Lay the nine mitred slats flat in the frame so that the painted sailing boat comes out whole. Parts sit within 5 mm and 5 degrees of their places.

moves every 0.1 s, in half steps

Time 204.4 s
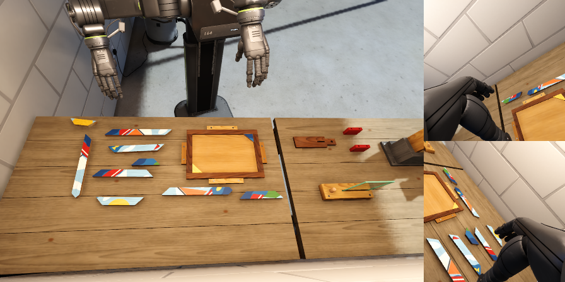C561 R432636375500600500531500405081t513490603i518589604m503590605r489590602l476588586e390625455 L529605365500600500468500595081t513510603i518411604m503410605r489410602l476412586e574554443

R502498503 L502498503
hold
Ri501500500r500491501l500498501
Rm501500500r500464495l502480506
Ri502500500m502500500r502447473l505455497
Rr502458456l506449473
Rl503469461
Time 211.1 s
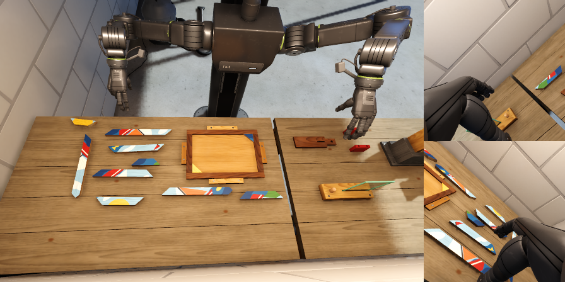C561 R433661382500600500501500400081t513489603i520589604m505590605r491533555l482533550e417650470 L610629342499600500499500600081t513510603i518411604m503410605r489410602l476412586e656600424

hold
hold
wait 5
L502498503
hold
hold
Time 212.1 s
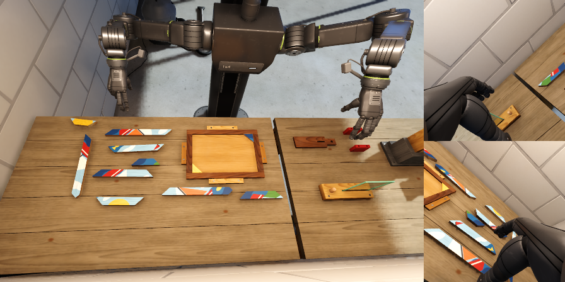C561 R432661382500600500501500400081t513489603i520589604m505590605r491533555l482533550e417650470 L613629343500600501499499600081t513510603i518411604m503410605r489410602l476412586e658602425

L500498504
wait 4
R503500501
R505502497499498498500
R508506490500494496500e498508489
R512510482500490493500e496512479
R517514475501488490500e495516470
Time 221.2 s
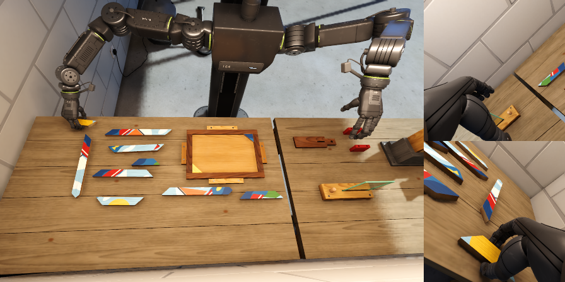C561 R373703380500600500491500400031t513517604i520561605m505562605r491534556l482533550e414636460 L613629343500600500499500600081t513510603i518411604m503410605r489410602l476412586e658602425

Rt500504500i500496500m500496500
R501492502t500504500i500496500m500496500
R506470501t500504500i500496500m500496500
R515448497500502500500t500499500i500501500m500496500
R549436487500506500500t500504499i500498500m500499500r500500499
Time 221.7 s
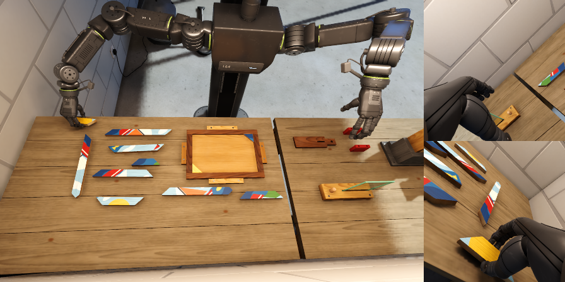C561 R374699380500600500491500400027t513518605i520558605m505557605r491534556l482533550e414635461 L613629343500600501499499600081t513510603i518411604m503410605r489410602l476412586e658602425

R585436476500512500500t500511498i499496499m500497499r500500498l500500498
R619452463498516501500t501517496i499493498m500495498r500500497l501500498
R638470456498520501500i499493498l501500498
R649486454497520499500t501516496i499491498m500492497r500500498l501501498
R652494452499520498500t501515496r500500498l501500498e499488487
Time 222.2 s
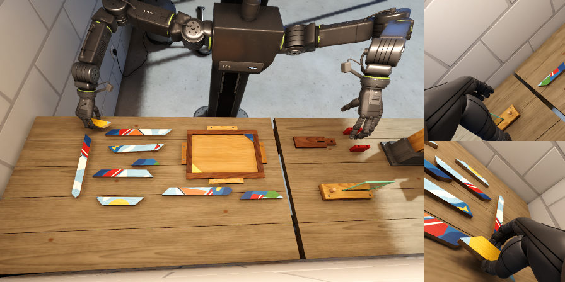C561 R397692372499600500479500402024t513521605i520557605m505558605r492534552l483533547e416628466 L613629343500600500499500600081t513510603i518411604m503410605r489410602l476412586e658602425

R653496453499520498500r500500498l500500498
R652496452499522498500
R652496452497522499500r500500498l500500498
R652496452497524499500
R652496452497522499500
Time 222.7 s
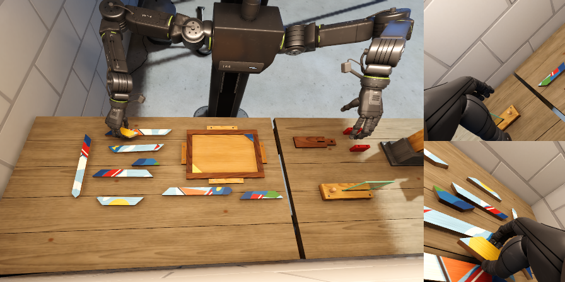C561 R426692363500600500466500406024t513521605i520557605m505558605r492533550l482533545e414631458 L613629343500600500499500600081t513510603i518411604m503410605r489410602l476412586e658602425

R652496452497522499500r500501498l500501499
R650496453499522498500
R647496455499522498500
R625498462499518498500e520548375
R600498471499514498500t502516496r500501499l500501499e521516396
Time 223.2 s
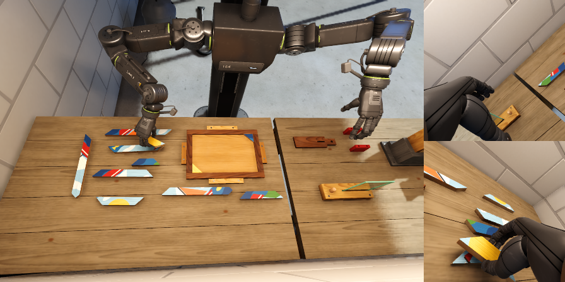C561 R454692354501600500453500412024t513521605i520557605m505558605r492534548l482534544e415643435 L613629343500600501499499600081t513510603i518411604m503410605r489410602l476412586e658602425

R576498477500510500500e523476414 Le498500497
R562496482500508500500e524452423 Le499500498
R556496483500508500500e529438427
R573496477500510500500e547422403
R599496469501514502500e575404376
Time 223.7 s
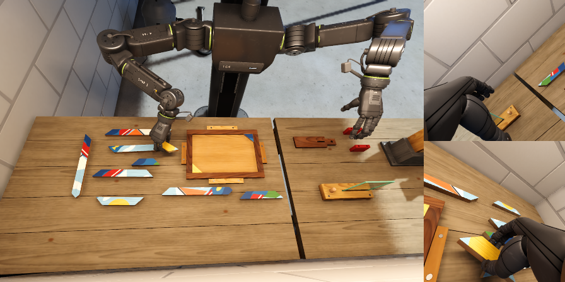C561 R468692349501600500448500415024t513521605i520557605m505558605r492535547l482535543e420636419 L613629343500600500499500600081t513510603i518411604m503410605r489410602l476412586e658602425

R621496462501518502500e605396356
R629496460499520503500e626400359
R619496463498518501500e629412383
R600496471498516501500e618432410
R597500473500514500500e625436424
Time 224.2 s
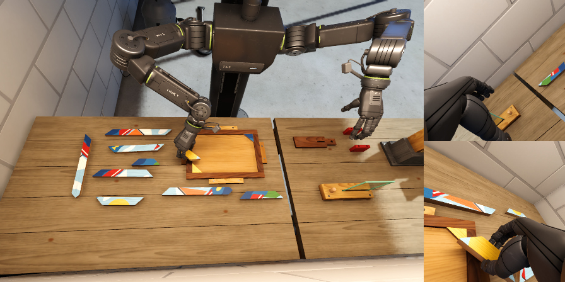C561 R490691342500600500438500421024t513521605i520557605m505557605r492535547l482535543e441618394 L614630343500600501499499600081t513510603i518411604m503410605r489410602l476412586e658602425

R602506470500514500500e638440430
R591514472500512500500e634450442
R568522480e602474458
R537520491499506498500e561490477
R515514497
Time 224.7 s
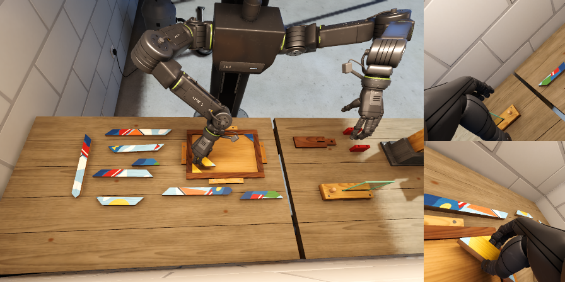C561 R504695337500600500433500426024t513521605i520557605m505557605r492535547l482535543e462610384 L614630343500600501499499600081t513510603i518411604m503410605r489410602l476412586e658602425

hold
hold
hold
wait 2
R497498502
R495500503
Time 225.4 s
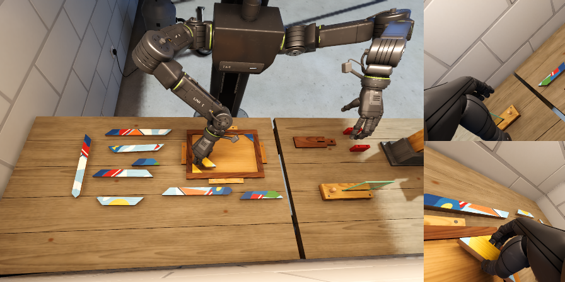C561 R505695337501600500433500426024t513521605i520557605m505557605r492535547l482535543e464610383 L614629343500600500499500600081t513510603i518411604m503410605r489410602l476412586e658602425

hold
R497500502
hold
hold
R498516501500502500500
R498530501500506500500
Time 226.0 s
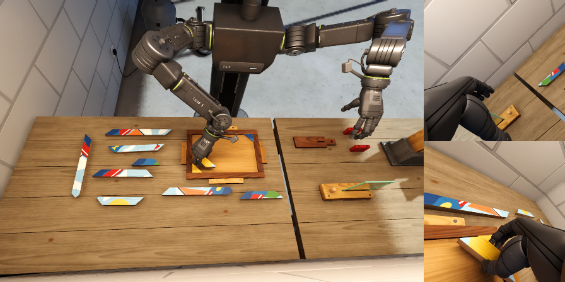C561 R504696337500600500432500426024t513521605i520557605m505557605r492535547l482535543e463610383 L614629343500600500499500600081t513510603i518411604m503410605r489410602l476412586e658602425

R498536501
R498532501
hold
R499510503
hold
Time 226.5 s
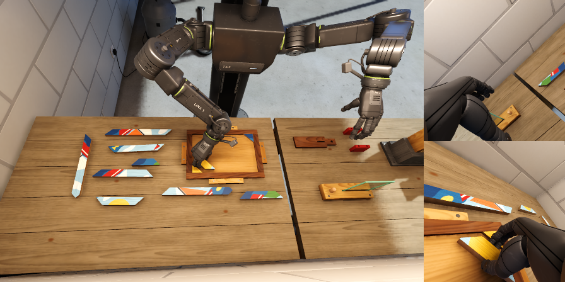C561 R504701337500600500431500428024t513521605i520557605m505557605r492535547l482535543e465613381 L614629343500600500499500600081t513510603i518411604m503410605r489410602l476412586e658602425

hold
hold
R499498503t501512497i500494499m499494498r500501500
R500496504498500501500t500504499i500498499m500498499
R500492504491500508500t500499500i500501500m500501500r500499500
R500490504484500515500t500499500r500499500e539480494
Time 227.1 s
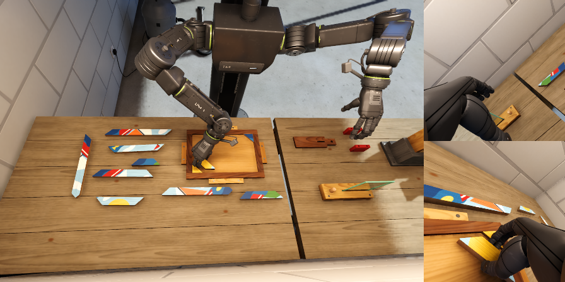C561 R504701337499600498431497428027t513519605i520558605m505559605r492535547l482535543e465613381 L613629343500600501499499600081t513510603i518411604m503410605r489410602l476412586e658602425

R496490500478500521500t500499500i500502500m500502500e559472493
R491488494475500523500t500498500i500503500m500503500e559474493
R485492488t500494500i500505500m500506500r500500501l500500501e540486496
R479494482489500512500t500491500i500509500m500509500l500499503
R478498481m500507500r500499505
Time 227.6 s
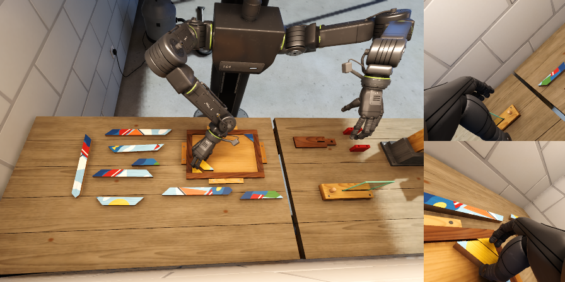C561 R502700335487598486432481429042t513512605i520566606m505567605r492535548l481534545e473609380 L614630343500600501499499600081t513510603i518411604m503410605r489410602l476412586e658602425

R478498481r500499504l501499504
R484498486m500501500l500500503
R489498490r500500502
Rl500500501
Rt500501500r500500503l501499502
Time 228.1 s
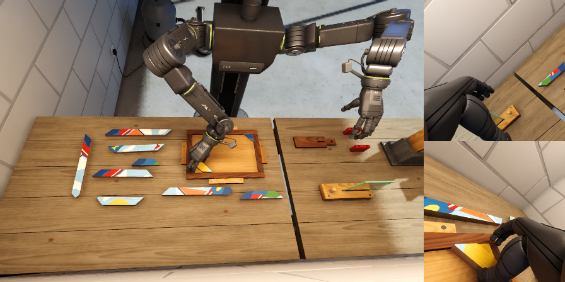C561 R500699332486598485432480429048t513508605i520569605m505569605r492534554l482533549e472610381 L614629343500600500499500600081t513510603i518411604m503410605r489410602l476412586e658602425

hold
Rt500503500
hold
hold
Rt500503499
R500500504t500504499
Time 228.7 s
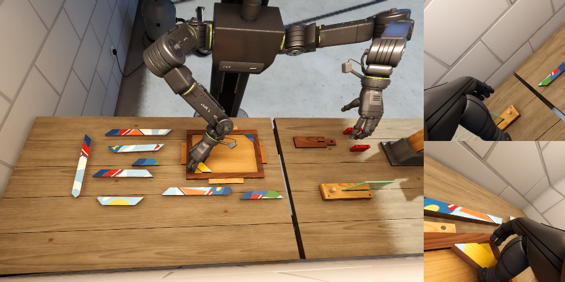C561 R500699332486598485432480429048t513509605i520569605m505569605r492534555l482533550e472610381 L614629343500600500499500600081t513510603i518411604m503410605r489410602l476412586e658602425

R507500510
R509496513
R509490513
R503474508t500499501
R493456500501498497500
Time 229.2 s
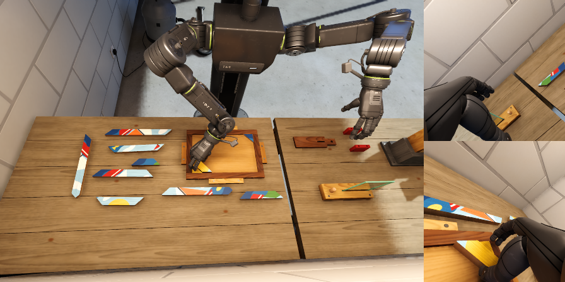C561 R501698334486598485432480429045t513512604i520569605m505569605r492534555l482533550e473609381 L614629343500600501499499600081t513510603i518411604m503410605r489410602l476412586e658602425

R467448486502490496500
R432454468505480497500t500499500
R399466451507468496500e382500550
R377480439508462495500e353538557
R367492434507458493500e345568562
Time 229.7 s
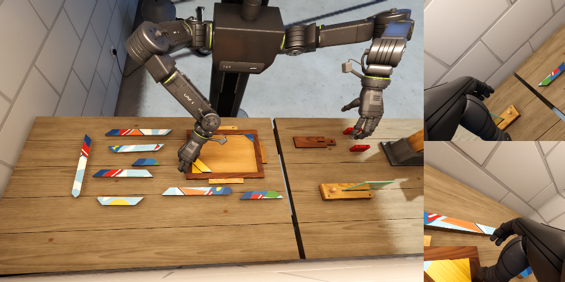C561 R489690327490599487442484420046t513510605i520569605m505569605r492534555l482533550e457606388 L614629343500600500499500600081t513510603i518411604m503410605r489410602l476412586e658602425

R361496432508458495500e356588564
R358498432507458496500e379590564
R357498430507458496500e404590557
R357498430508458497500e429584546
R357500430508458497500e455576527
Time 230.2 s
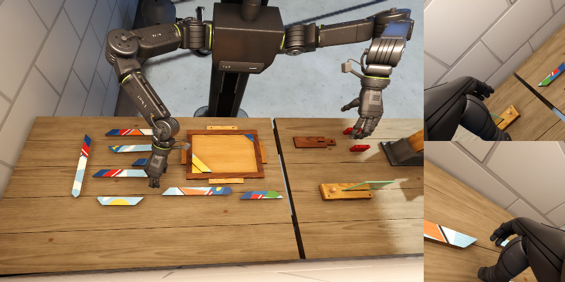C561 R463690314497600493466492406046t513510605i520569605m505569605r492534555l482533550e434622400 L613629343500600500499500600081t513510603i518411604m503410605r489410602l476412586e658602425

R369500437506462498500e477556512
R389498446504468500500e495540496
R406498454502472499500
R414500455503474498500
R416510454504474500500
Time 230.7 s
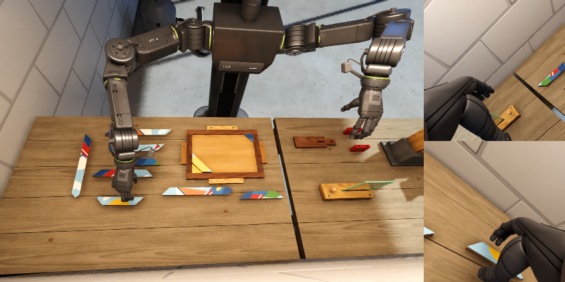C561 R442691303500600497488497401046t513510605i520569605m505569605r492534555l482533550e431631400 L613629343500600500499500600081t513510603i518411604m503410605r489410602l476412586e658602425

R415524453506474501500
R430534462503476501500
R454536477
R477530491
hold
